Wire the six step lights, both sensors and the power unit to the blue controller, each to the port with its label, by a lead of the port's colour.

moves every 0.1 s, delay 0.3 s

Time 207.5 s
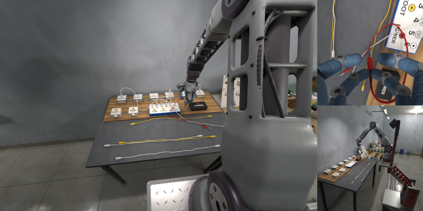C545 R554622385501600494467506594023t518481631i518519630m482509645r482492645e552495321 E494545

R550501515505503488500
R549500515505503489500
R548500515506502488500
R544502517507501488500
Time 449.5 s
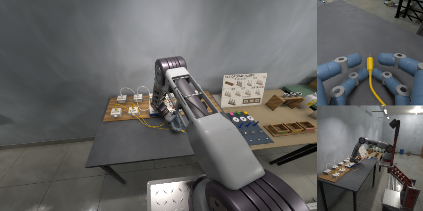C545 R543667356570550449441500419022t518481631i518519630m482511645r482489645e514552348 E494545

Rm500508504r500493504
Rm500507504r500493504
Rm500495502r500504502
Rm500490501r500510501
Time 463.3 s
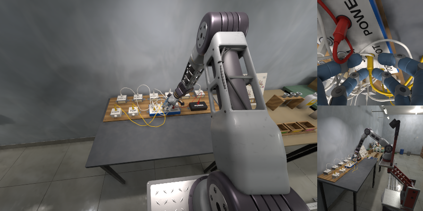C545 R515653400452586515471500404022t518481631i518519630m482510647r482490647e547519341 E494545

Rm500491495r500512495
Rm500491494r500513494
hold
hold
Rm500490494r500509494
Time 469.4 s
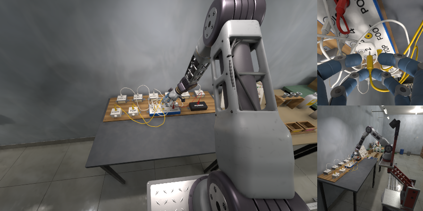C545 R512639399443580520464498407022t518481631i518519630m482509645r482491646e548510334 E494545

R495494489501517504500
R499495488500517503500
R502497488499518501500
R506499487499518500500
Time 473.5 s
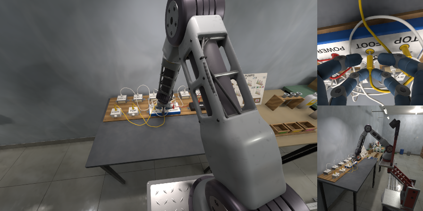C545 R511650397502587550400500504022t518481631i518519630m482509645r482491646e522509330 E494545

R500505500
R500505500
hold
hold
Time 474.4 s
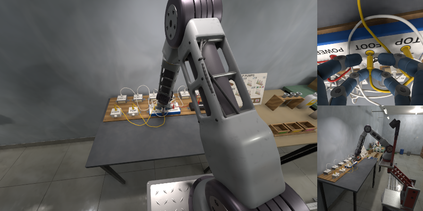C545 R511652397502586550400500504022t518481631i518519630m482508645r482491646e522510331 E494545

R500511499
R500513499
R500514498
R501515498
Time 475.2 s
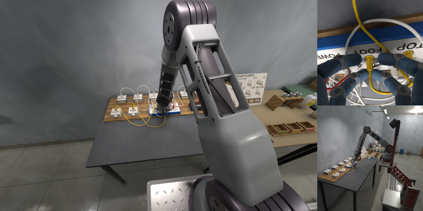C545 R511656397502585552400500504023t518481631i518519630m482508644r482491644e521514333 E494545

R500495499
hold
hold
Rm500508500r500494500
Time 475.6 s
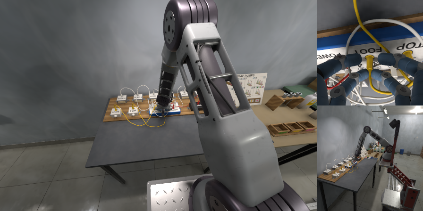C545 R511654397502586550400500504023t518481631i518519630m482508645r482491646e521512332 E494545

Rm500511499r500492500
Rm500510498r500489499
Rm500506500r500495500
Rm500499502r500501501
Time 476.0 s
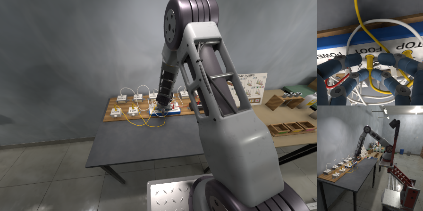C545 R511654397502587550400500504022t518481631i518519630m482510645r482489646e522512332 E494545

Rm500496503r500505501
R500500500
hold
Rm500498500
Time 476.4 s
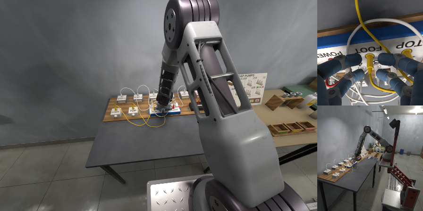C545 R511654397502587550400500504023t518481631i518519630m482517645r482483646e522512332 E494545

hold
hold
hold
R500492496t500490505i500520509m500513498r500488498
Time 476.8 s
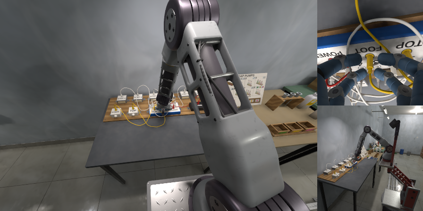C545 R511654397502587550400500504022t518481631i518519630m482513646r482487646e522512332 E494545

R500482491t500479511i500522512m500528496r500472496
R500472487t500480511i500520510r500474497
R500467486i500512505
R500468488500500499500i500508503
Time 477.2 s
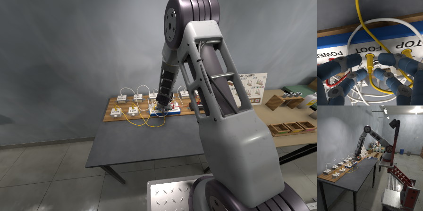C545 R511651395502587550400500504036t518476634i518527636m482518645r482482645e522508329 E494545

R502473492i500502501
R511476493498500500500i500498500m500501500
R522476491i500496499
R534483488497501501500
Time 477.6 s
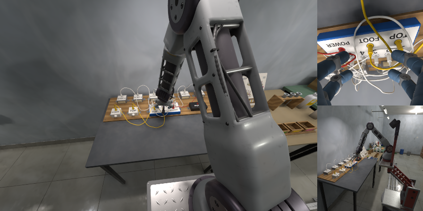C545 R511638390502586550400501504070t518459643i518545644m482540642r482460643e524498319 E494545

R543490486495502501500
R548494484495501501500
R548495483495500501500
R548496483494499501500
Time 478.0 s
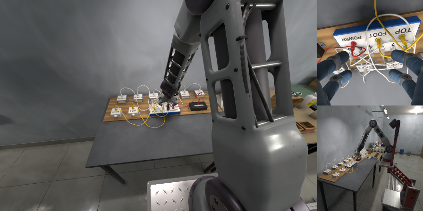C545 R522629386502588547400500505067t518459643i518541643m482541642r482459643e534490313 E494545

R547497484494497501500
R541497486494496500500
R535499487494497500500
R532499487494497500500
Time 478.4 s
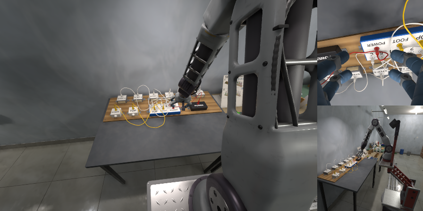C545 R543627379500592540400498504066t518459643i518541643m482541642r482459643e547486309 E494545

R537498484494496499500
R543497481493495499500
R544497479492495499500
R542497479491495498500
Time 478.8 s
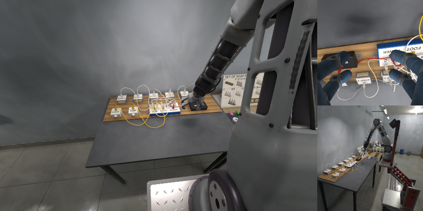C545 R558625373497595532400498498066t518459643i518541643m482541642r482459643e556484305 E494545

R533497482493497498500
R523498487495498498500
R511499493
hold
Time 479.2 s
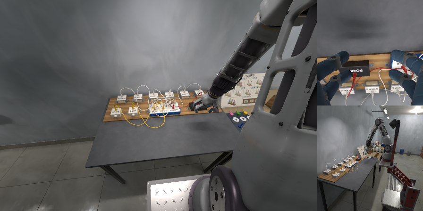C545 R577624364497598520400499491066t518459643i518541643m482541642r482459643e565483302 E494545

R500500500
R500500500
hold
hold
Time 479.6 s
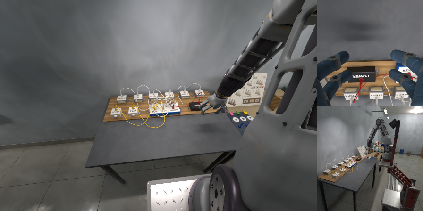C545 R581624361498598517401500490066t518459643i518541643m482541642r482459643e566483301 E494545

hold
hold
hold
hold
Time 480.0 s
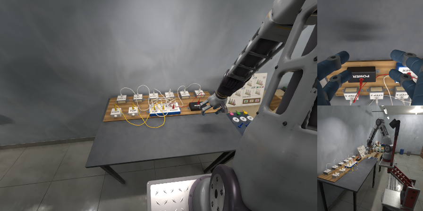C545 R581624361498598517401500490066t518459643i518541643m482541642r482459643e566483301 E494545

hold
hold
hold
hold
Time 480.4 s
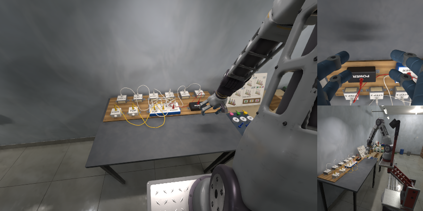C545 R581624361498598517401500490066t518459643i518541643m482541642r482459643e566483301 E494545

done
